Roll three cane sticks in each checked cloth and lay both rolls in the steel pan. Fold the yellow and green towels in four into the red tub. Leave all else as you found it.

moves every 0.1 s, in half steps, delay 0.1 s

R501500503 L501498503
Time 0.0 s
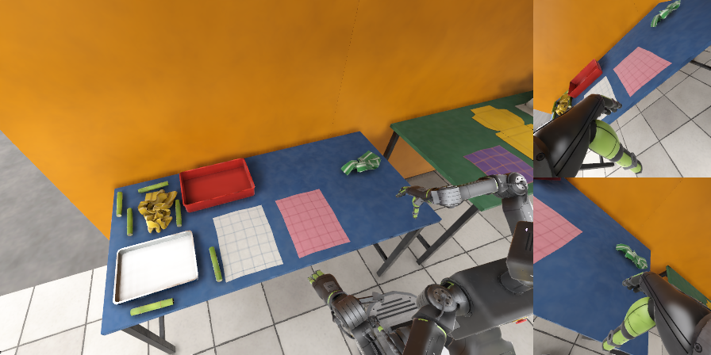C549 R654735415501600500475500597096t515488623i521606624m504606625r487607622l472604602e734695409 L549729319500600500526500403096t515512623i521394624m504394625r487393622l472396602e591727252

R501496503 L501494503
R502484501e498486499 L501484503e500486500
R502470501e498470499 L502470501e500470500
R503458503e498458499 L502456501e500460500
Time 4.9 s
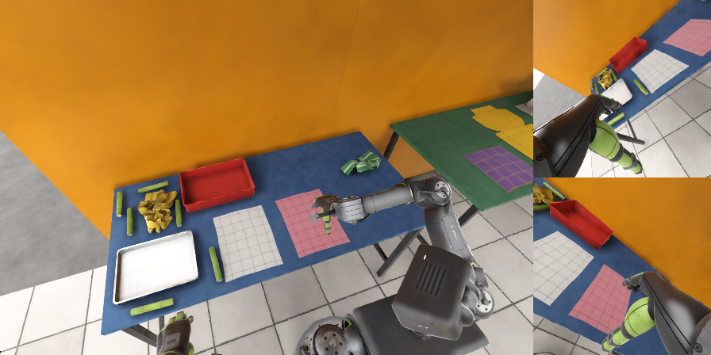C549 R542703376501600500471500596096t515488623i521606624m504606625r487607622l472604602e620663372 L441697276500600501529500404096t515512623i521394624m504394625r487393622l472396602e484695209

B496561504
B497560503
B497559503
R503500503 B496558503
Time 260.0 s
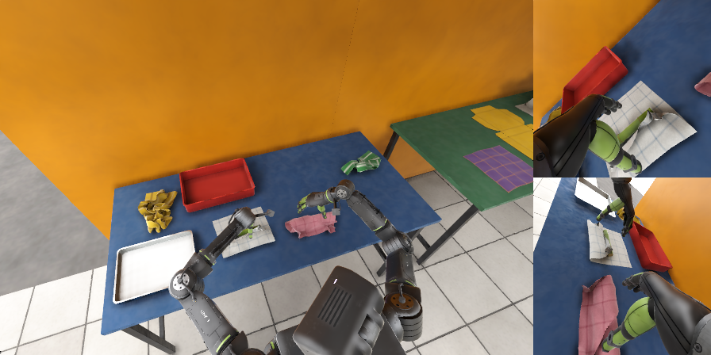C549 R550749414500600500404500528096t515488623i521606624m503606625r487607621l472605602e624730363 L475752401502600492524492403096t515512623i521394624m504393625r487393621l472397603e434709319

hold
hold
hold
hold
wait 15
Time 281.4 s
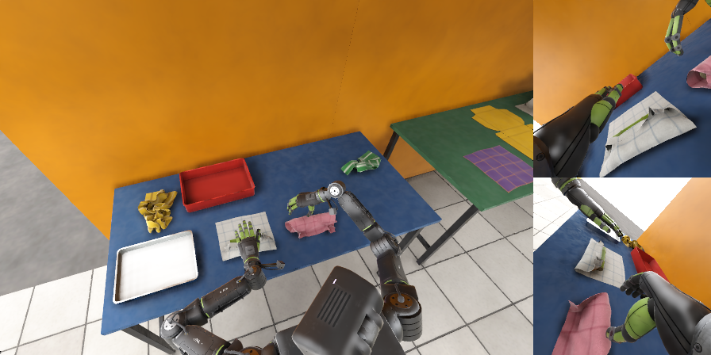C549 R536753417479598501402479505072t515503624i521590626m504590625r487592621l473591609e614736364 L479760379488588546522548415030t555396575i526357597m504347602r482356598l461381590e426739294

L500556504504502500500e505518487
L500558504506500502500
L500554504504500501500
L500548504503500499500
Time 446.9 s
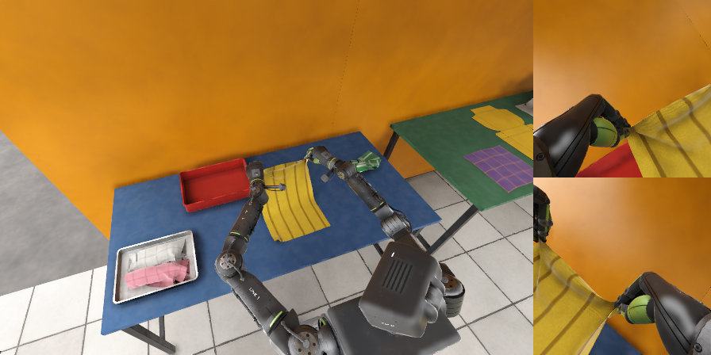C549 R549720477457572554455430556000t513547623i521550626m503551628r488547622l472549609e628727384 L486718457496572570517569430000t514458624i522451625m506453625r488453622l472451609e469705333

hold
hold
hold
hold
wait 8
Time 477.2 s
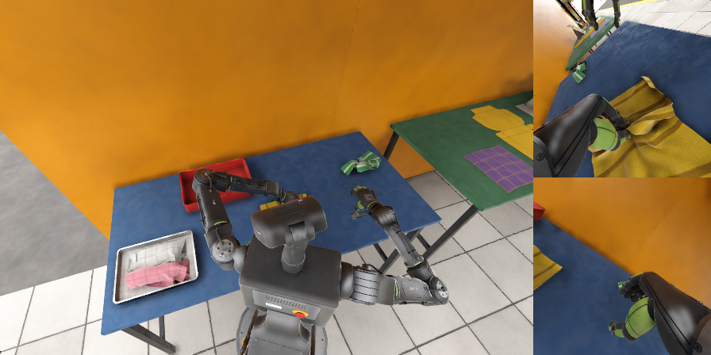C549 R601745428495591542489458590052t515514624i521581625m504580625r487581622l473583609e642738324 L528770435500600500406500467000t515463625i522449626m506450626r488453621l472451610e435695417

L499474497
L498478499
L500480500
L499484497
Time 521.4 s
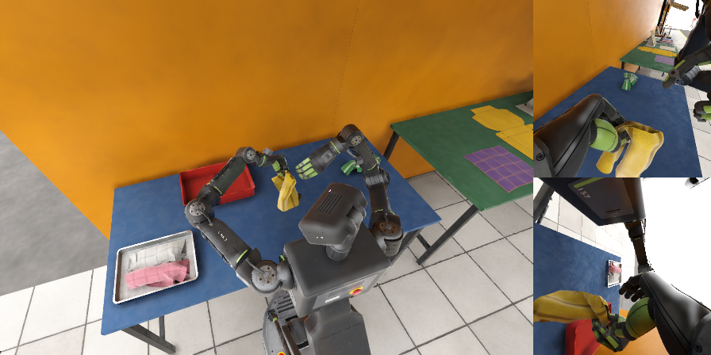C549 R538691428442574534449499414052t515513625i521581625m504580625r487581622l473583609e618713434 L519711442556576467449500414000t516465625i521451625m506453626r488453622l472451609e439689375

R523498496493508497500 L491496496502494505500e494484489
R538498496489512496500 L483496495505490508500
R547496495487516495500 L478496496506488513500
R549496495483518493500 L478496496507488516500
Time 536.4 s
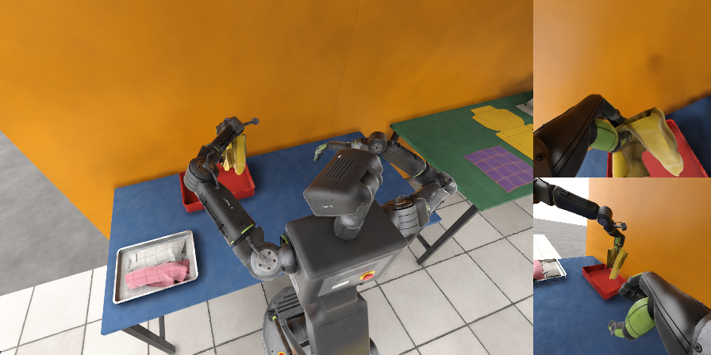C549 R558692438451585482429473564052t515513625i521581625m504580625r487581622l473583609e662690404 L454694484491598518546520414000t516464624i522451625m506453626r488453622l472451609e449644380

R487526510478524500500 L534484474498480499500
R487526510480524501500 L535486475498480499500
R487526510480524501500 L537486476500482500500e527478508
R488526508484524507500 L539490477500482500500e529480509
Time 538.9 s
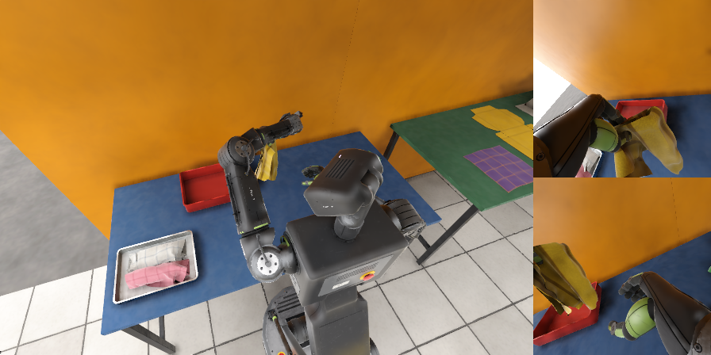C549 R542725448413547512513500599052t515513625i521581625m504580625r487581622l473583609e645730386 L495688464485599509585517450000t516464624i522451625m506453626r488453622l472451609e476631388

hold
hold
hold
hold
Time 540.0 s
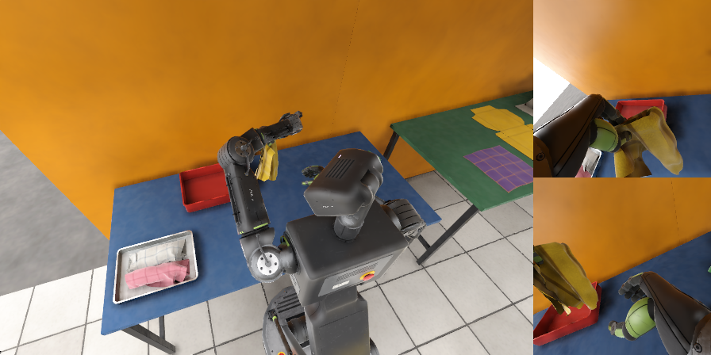C549 R542725448413547512513500599052t515513625i521581625m504580625r487581622l473583609e644731386 L495688464486599509585517450000t516464624i522451625m506453626r488453622l472451609e476631388

R468500488501510503500e456532491
R460500482500512504500e445538487
R456498481502512507500
R458500481502514507500
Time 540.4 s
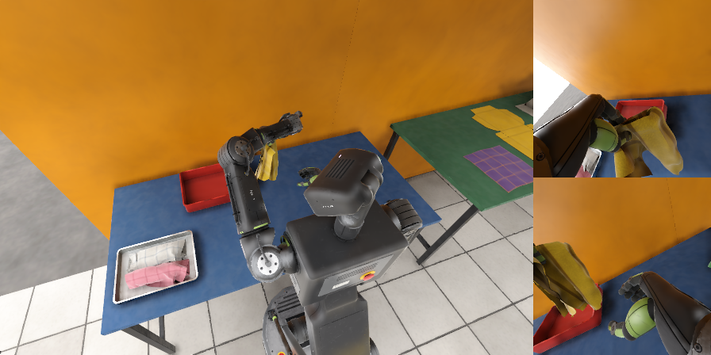C549 R536725446412545517520500598052t515513625i521581625m504580625r487581622l473583609e636737384 L495688464486599509585517450000t516464624i522451625m506453626r488453622l472451609e476631388

R458500481502514505500
R457498483502512505500
R463498485502510505500
R469498486500510504500
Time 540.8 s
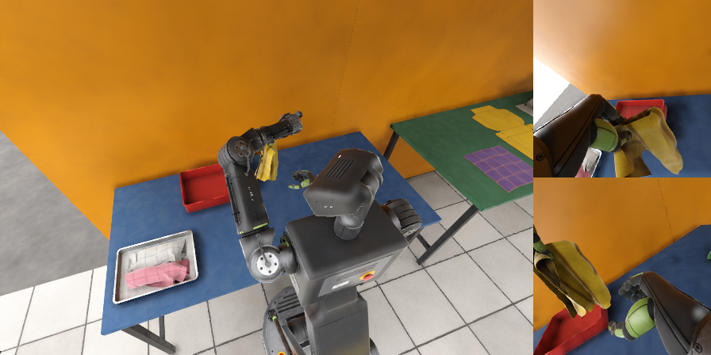C549 R527725443412540527529500596052t515513625i521581625m504580625r487581622l473583609e621745378 L495688464486599509585517450000t516464624i522451625m506453626r488453622l472451609e476631388

R476500489501508503500e464510488
R484498492501506503500
R493498495
hold
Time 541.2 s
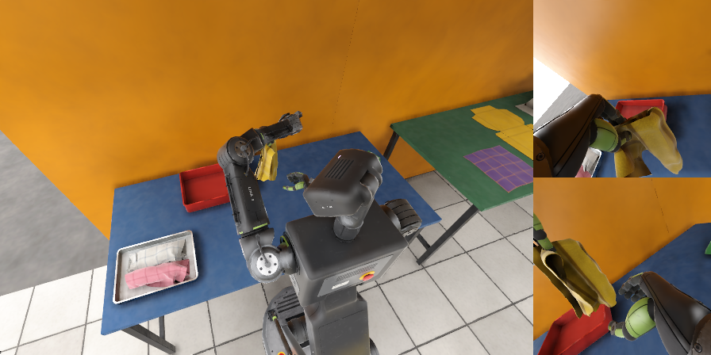C549 R522725441413537533535500594052t515513625i521581625m504580625r487581622l473583609e613748374 L495688464486599509585517450000t516464624i522451625m506453626r488453622l472451609e476631388

hold
hold
hold
R495498502502496501500t500505500i500495500m500495500r500495500l500493500
R490496509501490503500
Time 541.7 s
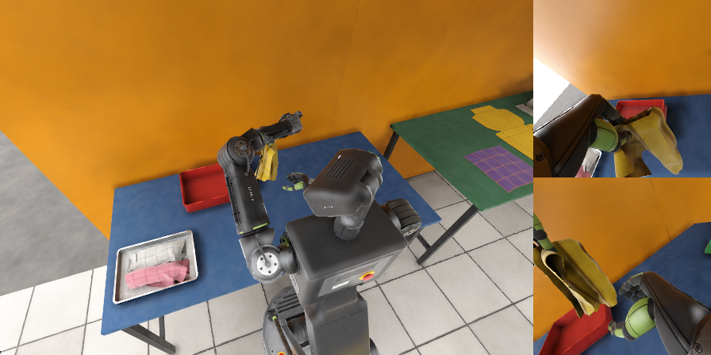C549 R521725442413537532534500594051t515514625i521580625m504580625r487580622l473582609e613747374 L495688464486599509585517450000t516464624i522451625m506453626r488453622l472451609e476631388

R488496515502484507500t500505500i500495500r500495500l500494500
R485496518501480509500t500504500i500495500m500496500r500495500l500496500
R480496518501480509500t500504500i500495500m500496500r500495500
R478496517503480508500t500501500i500499500m500499500
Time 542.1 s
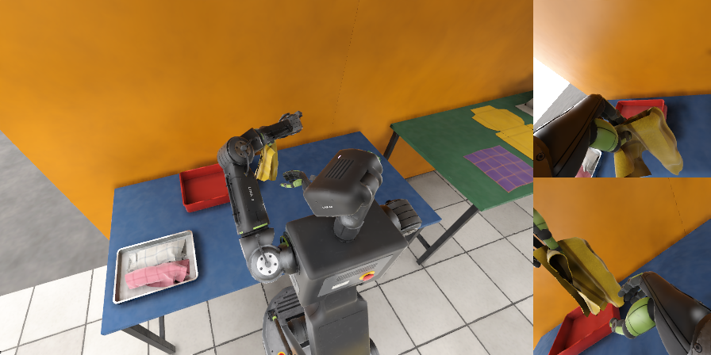C549 R518724445408533521523501597040t515519625i521574625m504574625r487574622l473575609e616746379 L495688464486599509585517450000t516464624i522451625m506453626r488453622l472451609e476631388

R475496514503478508500t501508499i500496499m500498500
R474496511503478508500t500501500i500499500m500501500
R473496509501480509500t500509498i500494499m500498499
R469494507501480509500t499499500i500501500m500501500
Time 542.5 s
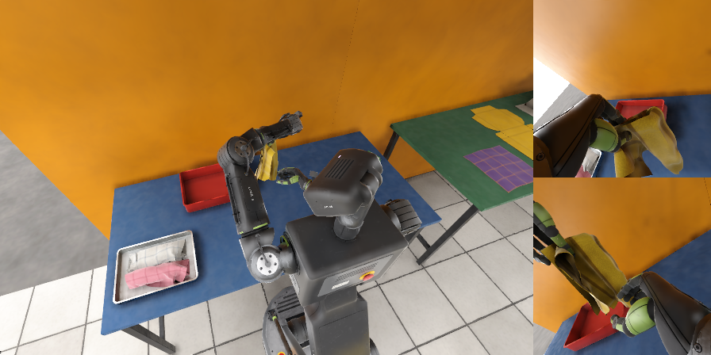C549 R512724448404527507507500600033t515524624i521571625m504573625r487572622l473574609e619742388 L495688464486599509585517450000t516464624i522451625m506453626r488453622l472451609e476631388

R470494505500482506500i500501500m500498500
R475496503500486504500t500496501m500499501
R480496501500490504500
R487496499501494503500
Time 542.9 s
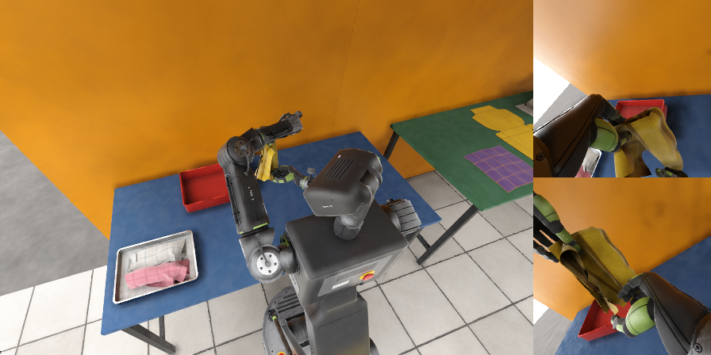C549 R506723449403522495495500600033t515523624i521571625m504572625r487572622l473574609e620738395 L495688464486599509585517450000t516464624i522451625m506453626r488453622l472451609e476631388

R493496497500496500500
R497498497
hold
hold
hold
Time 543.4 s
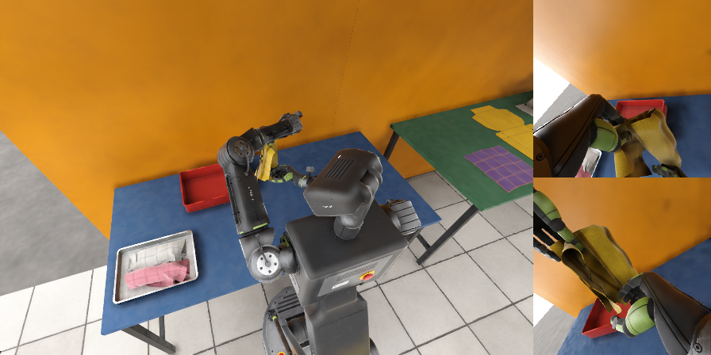C549 R505723449403521492492500600033t515523624i521571625m504571625r487572622l473574609e619737397 L495688464486599509585517450000t516464624i522451625m506453626r488453622l472451609e476631388

R488500498
R477504498
R472504500e474502505
R472504500e474502505
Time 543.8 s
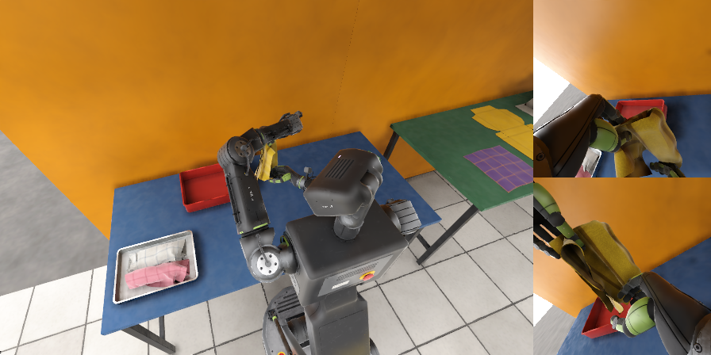C549 R501724449403521492492500600033t515523624i521571625m504571625r487572622l473574609e616737398 L495688464486599509585517450000t516464624i522451625m506453626r488453622l472451609e476631388

R472504500e473504502
R475504499501500503500e474504501
R484500496
R495500496
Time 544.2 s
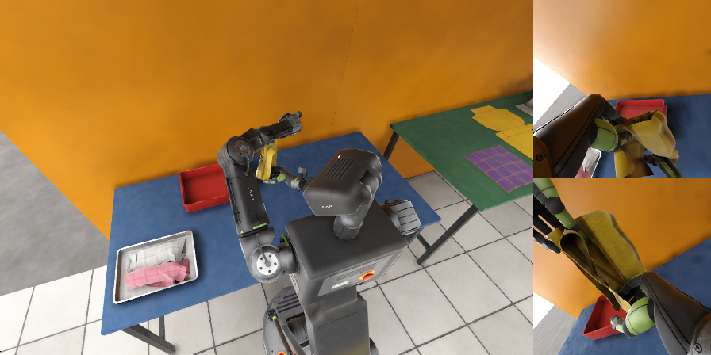C549 R497725449402520492492500600033t515523624i521571625m504571625r487572622l473574609e611738398 L495688464486599509585517450000t516464624i522451625m506453626r488453622l472451609e476631388

hold
hold
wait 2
Rt500505500i500496500m500495500r500495500l500495500
hold
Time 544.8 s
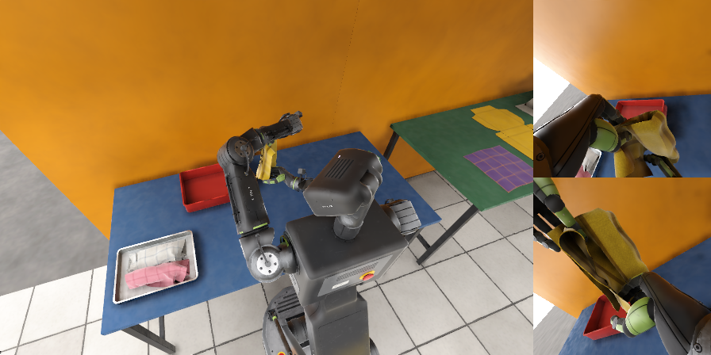C549 R496725449402520492492500600033t515523624i521571625m504571625r487571622l473574609e611738397 L495688464486599509585517450000t516464624i522451625m506453626r488453622l472451609e476631388

Rt500505500i500496500m500495500r500495500l500495500
Rt500505500i500496500m500495500r500495500l500495500
Rt500504500i500496500m500495500r500495500l500495500
Rt500504500i500496500m500495500r500495500
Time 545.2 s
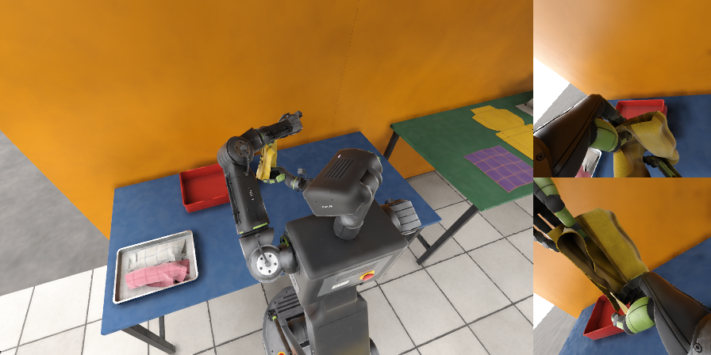C549 R496725449402520492492500600023t515528624i521566625m504566625r487566622l473568609e611738397 L495688464486599509585517450000t516464624i522451625m506453626r488453622l472451609e476631388

Rt500504500i500496500m500495500r500495500l500496500
Rt500504500i500496500m500495500r500495500l500496500
Rt500504500i500496500m500495500r500494500l500496500
Rt500505500i500496500m500494500r500494500l500496500
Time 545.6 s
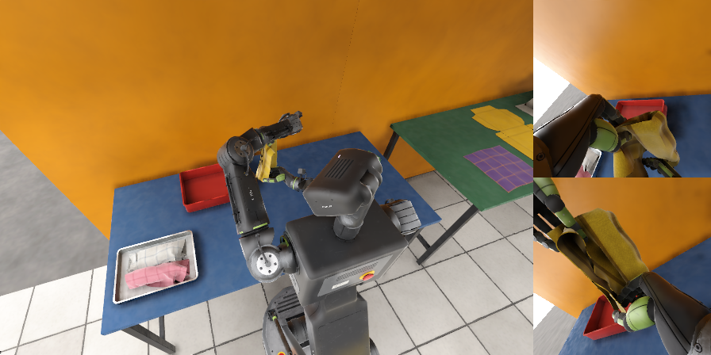C549 R496725449402520492492500600012t515533624i521561625m504559626r487559622l472563609e611738397 L495688464486599509585517450000t516464624i522451625m506453626r488453622l472451609e476631388

Rt500505500i500496500m500494500r500494500l500496500
Rt500505500i500495500m500494500r500494500l500496500
Rt500505500i500495500m500494500r501494500l500496500
Rt500505500i500495500m500494500r501495500l500496500
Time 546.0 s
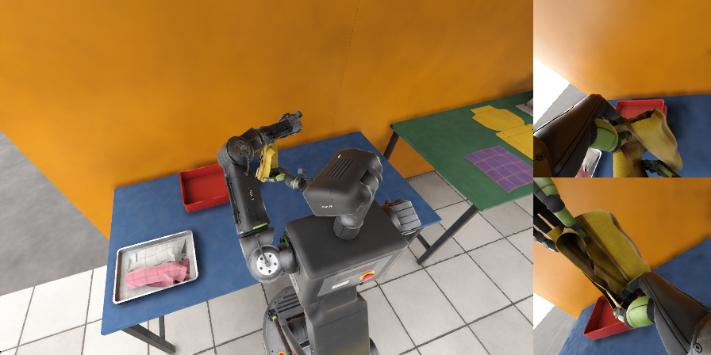C549 R496725449402520492492500600000t515539625i521556625m504552626r487551622l472557609e611738397 L495688464486599509585517450000t516464624i522451625m506453626r488453622l472451609e476631388

Rt500506500i500495500l500496500
Rt500507499i500494499l500495500
Rt500503498i500493498l500495500
Rt501515495i499491497m500494497
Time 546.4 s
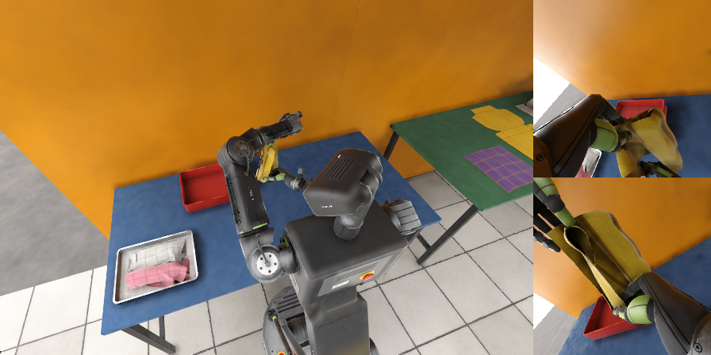C549 R496725449402520492492500600000t515539626i522554626m504550627r488547622l472552609e611738397 L495688464486599509585517450000t516464624i522451625m506453626r488453622l472451609e476631388

Rt502528488i498485494m501491495
Rt504540479i497480490m501488492
Rm502489493
Rt504537480
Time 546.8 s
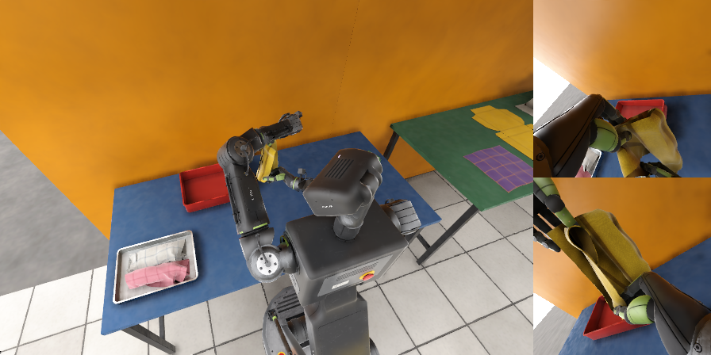C549 R496725449402520492492500600000t516542625i522552626m505548626r488547622l472549609e611738397 L495688464486599509585517450000t516464624i522451625m506453626r488453622l472451609e476631388

hold
hold
hold
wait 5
R510494502501498496500 L498498495500506500500
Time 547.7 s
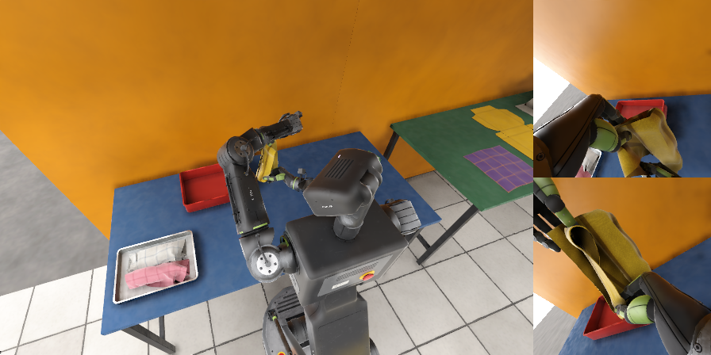C549 R496725449402520492492500600000t515544624i523553626m502547625r488547622l472549609e611738398 L495688464486599509585517450000t516464624i522451625m506453626r488453622l472451609e476631388

R522492504503498493500 L495498492500512500500
R534488507504496489500 L492500488500520500500
R540482507506492485500 L490502487500526500500
R545478507507492483500 L491504486500528500500
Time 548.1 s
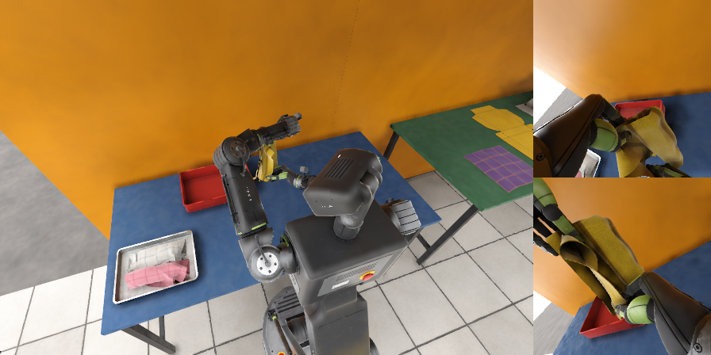C549 R502724451404527491490498599000t515544624i523553626m502547625r488547622l472549609e619732404 L493688463486599510578517440000t516464624i522451625m506453626r488453622l472451609e470630384

R545474507507492483500 L491504486500530500500
R543472506507492483500 L489504485500530500500
R538470506507490481500 L488504487500528500500e462500477
R535466505510488480500 L490504487500528500500e466500476
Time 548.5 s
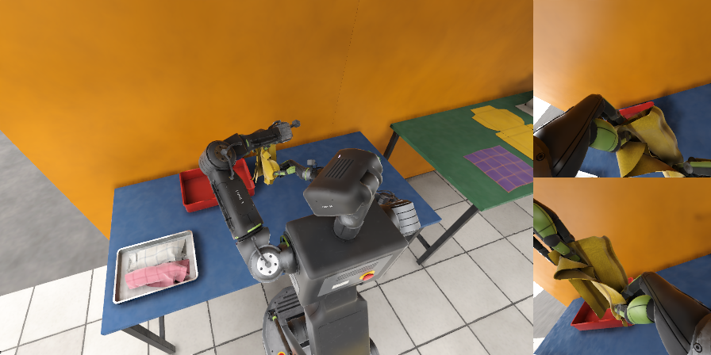C549 R512719453409539487483495598000t515544624i523553626m502547625r488547622l472549609e630721412 L491689461489598513563517425000t516464624i522451625m506453626r488453622l472451609e460630379

R531462503514486482500e539426537 L490504487500528500500
R526464499517482485500 L490504487500528500500
R523462501520480486500 L491506486501528498500
R522460500520480486500t504533482 L491508486501528498500
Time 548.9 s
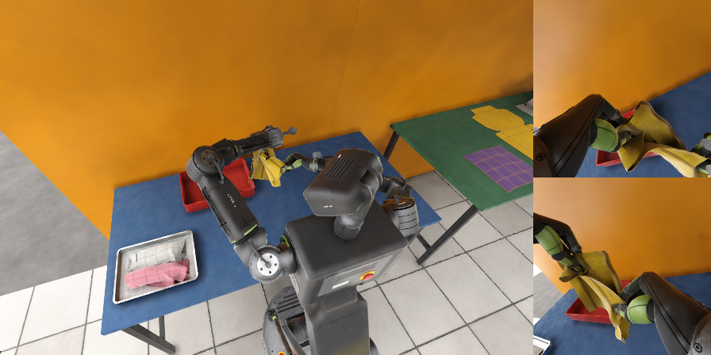C549 R518713453416551482473489596000t515545624i523553626m502547625r488547622l472549609e636709417 L490690459491598515548518414000t516464624i522451625m506453626r488453622l472451609e454630375

R520456497520480486500 L490506487500528500500
R519452496520478486500 L490506487500530500500
R517450496521478485500 L490506487500530500500
R515450495521480485500 L490506487500528500500
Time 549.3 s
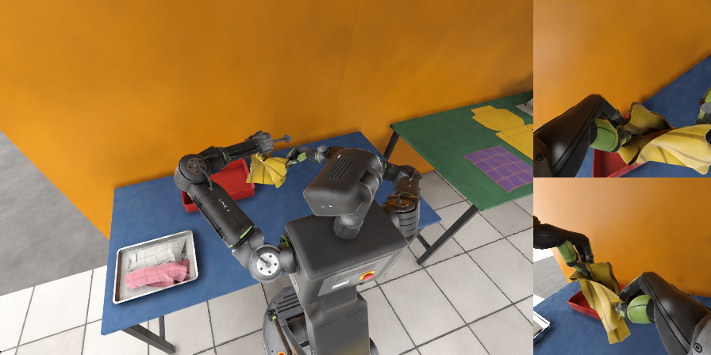C549 R523705453425562478457479588000t515546624i523554626m502548625r488547622l472549609e641696421 L488693457495598517528518406000t516464624i522451625m506453626r488453622l472451609e446633370

R511448494520480486500 L487508489500528500500
R509452493517482489500 L487508489500524500500
R508458495514486492500 L488508491499520502500e484510485
R508466497511490494500 L490508494499516502500e489506489
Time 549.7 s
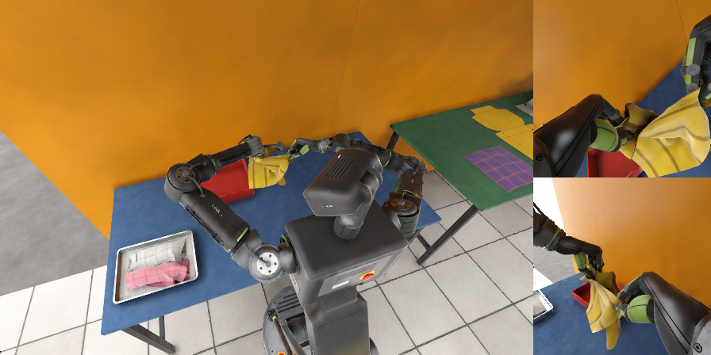C549 R525695452435573478442472577000t515547623i523556627m502549626r488547622l472549609e642686423 L487694455499598518508518402000t518464624i522450625m506453626r488453622l472451609e439637365

R506474496508492495500 L490506494499510502500i496522489
R505482498 L491504496499504502500t501466483
hold
L490504498499500502500
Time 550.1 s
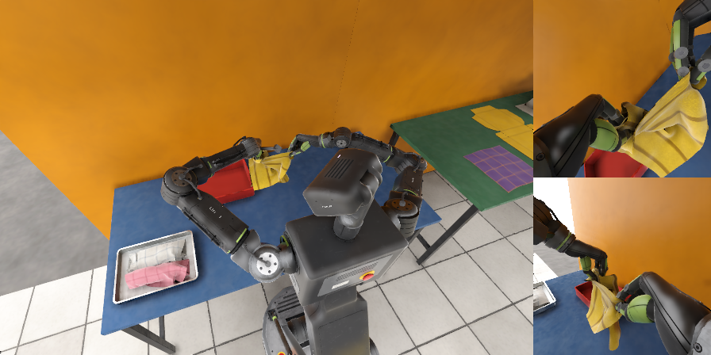C549 R526691452440577478437470571000t516548623i524557627m502549626r488547622l472549609e641683425 L487695454501598518499518402000t520462624i522449626m506453626r488453622l472451609e438638363

hold
L493502497
L501498498500500500500
hold
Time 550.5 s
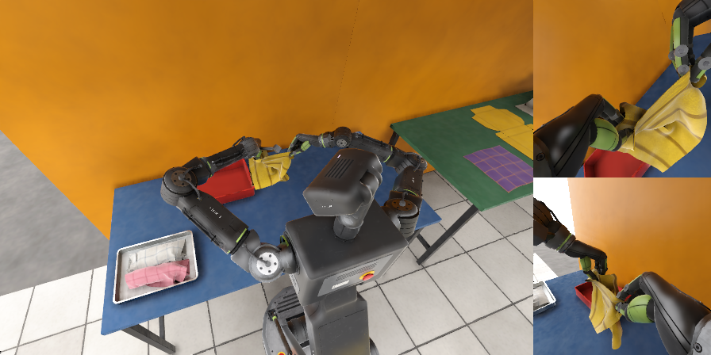C549 R526691452440577478437470571000t516548623i524557627m502549626r488547622l472549609e641683425 L486695454501598518499518402000t521462624i522448626m506455625r488453622l472451609e437638363

hold
R503496499
hold
Lt498475488i497518492m499503496r499495501l499496501
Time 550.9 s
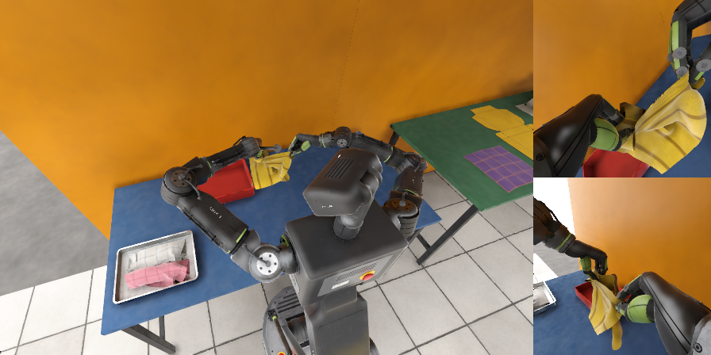C549 R526691452440577478437470571000t516548623i524557627m502549626r488547622l472549609e641683425 L487695454502598518499518402000t521462624i522448626m506455625r488453622l472451609e438638363

Lt496497498i499496500m499485502r498482502l498484502
Lt494518501i499482501m499471502r499474501l499476501
Lt493524501i498476499m500469501r500475499l500477500
Lt493527501i498477498m500479499l501487499
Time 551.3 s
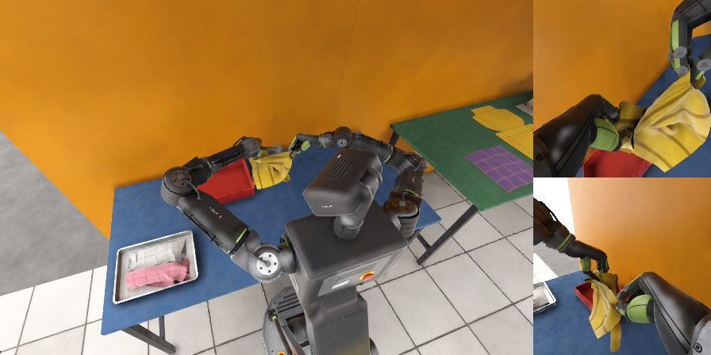C549 R526691452440577478437470572000t516548623i523556627m502549626r488547622l472549609e641683424 L487695454502598518499518402005t520462623i522443627m504442626r486438623l470438611e437638363

Lt498514499i499488498r501492499l502491499
Lt500503500m500498500l502494499
hold
hold
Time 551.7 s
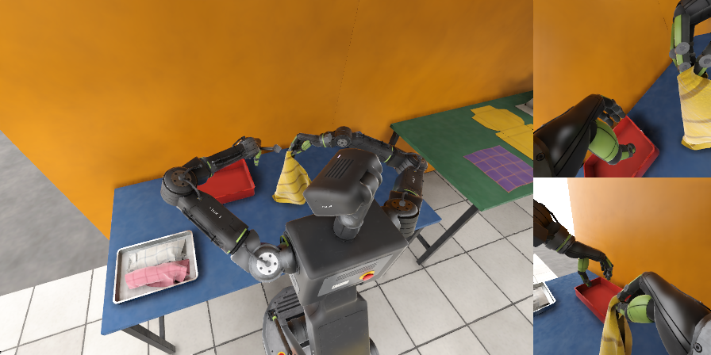C549 R527691452439576478437470572000t516548623i523556627m502549626r488547622l472549609e641683424 L486695454501598518499518402050t514486624i521422625m504422625r487422622l472422610e437638363

hold
Lt500499500
hold
hold
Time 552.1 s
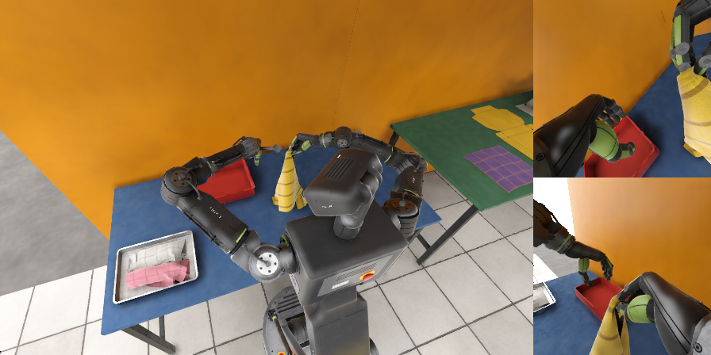C549 R526691452439576478437470572000t516548623i523556627m502549626r488547622l472549609e641683424 L486695454501598518499518402048t515485625i521422625m504422626r487422622l473420609e437638363

hold
hold
hold
hold
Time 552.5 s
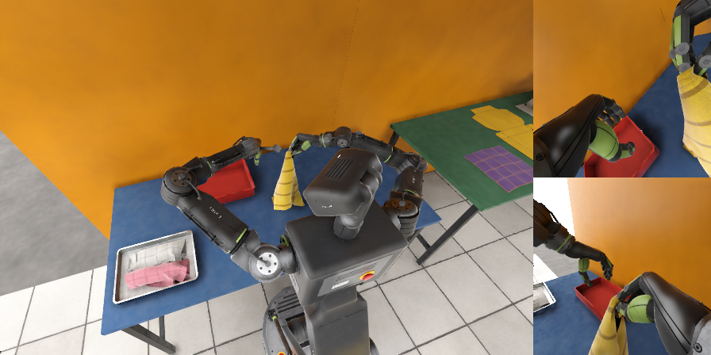C549 R526691452439576478437470572000t516548623i523556627m502549626r488547622l472549609e641683424 L487695454501598518499518402047t515484625i521422625m504422626r487422622l473420609e437638363

hold
hold
R503488497506496500500 L489494496499500497500
R507476498510490502500 L475492492498502493500
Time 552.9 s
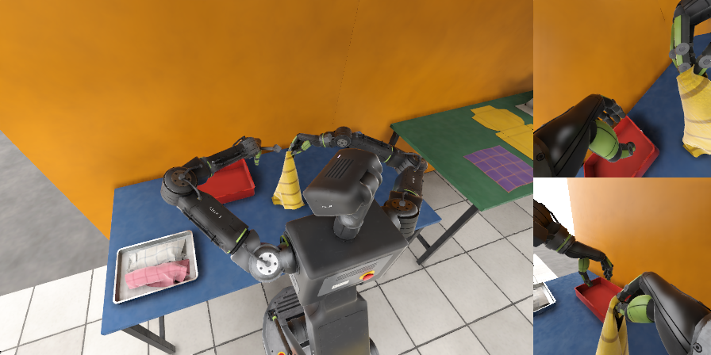C549 R526691452439576478437470571000t516548623i523556627m502549626r488547622l472549609e641683424 L486695454501598517499517402047t515484625i521422625m504422626r487422622l473420609e437638363

R511464498516484502500 L467484491496502488500
R514456497521478502500 L462478492494504483500
R514452497522476500500 L461476491495506481500
R514452497522476500500 L461478489495506479500
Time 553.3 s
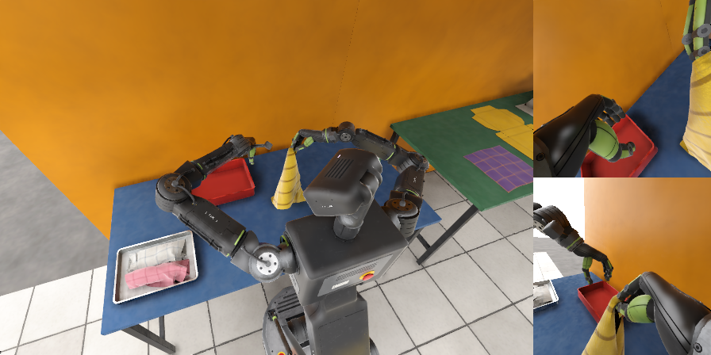C549 R529684452441578480430462560000t516548623i523556627m502549626r488547622l472549609e642682424 L480692453510598515498515401047t515484625i521422625m504422626r487422622l473420609e433640358

R512454496523476501500 L467478491494506476500
R513456494523478501500 L472482494494506476500
R513456494523478502500 L481490495493506478500
R512454496521476502500 L489494496493506478500
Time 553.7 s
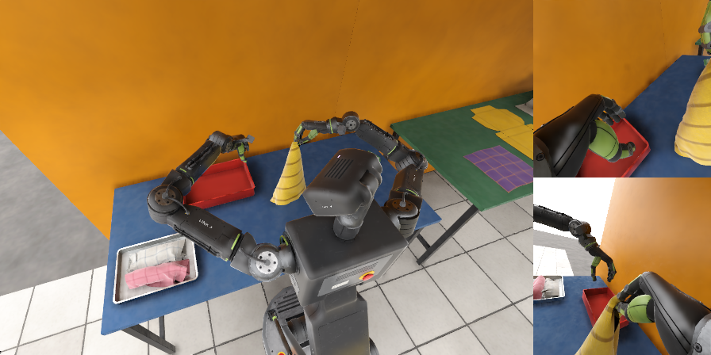C549 R532673452444581484420453537000t515548623i523555627m502549626r488547622l472549609e640680426 L473688451529595509495511401047t515484625i521422625m504422626r487422622l473420609e427648352

R511456494522476500500 L494496498494504476500
R509456493523476501500e483484511 L497500497494502476500
R507458492523476502500 L498502495494502476500
R507458492520476504500 L500502494494504476500
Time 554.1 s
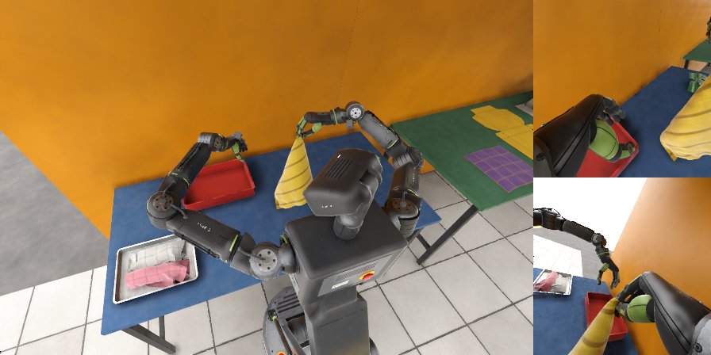C549 R534664452446583488416448514000t515549623i523555627m502549626r488547622l472549609e636677428 L472688451546589504494507400047t515484625i521422625m504422626r487422622l473420609e426653352

R505460491519476505500 L501500492495504474500e496522500
R505460493519476507500 L501502492497502475500
R505460491519476507500 L502504490496502477500
R507460492520476508500 L502504488494504476500
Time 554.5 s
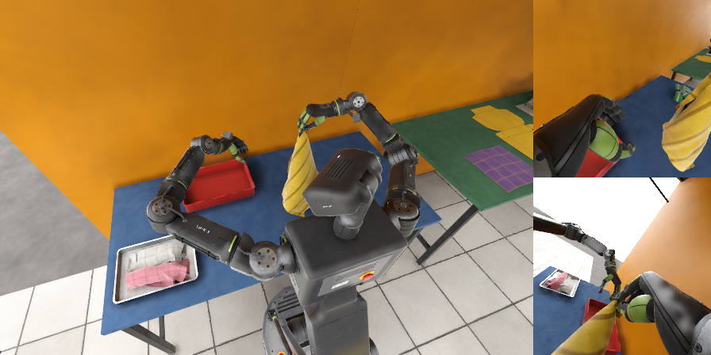C549 R535657451445583490417444494000t515549623i523555627m502549626r488547622l472549609e632676430 L473688450560580500493505400047t515484625i521422625m504422626r487422622l473420609e425657352

R505460491520474508500 L505504487494504476500
R505462491518474509500 L505508487494502476500
R506462490518476509500 L505510487495502474500
R506462490519476507500 L506510485495504474500
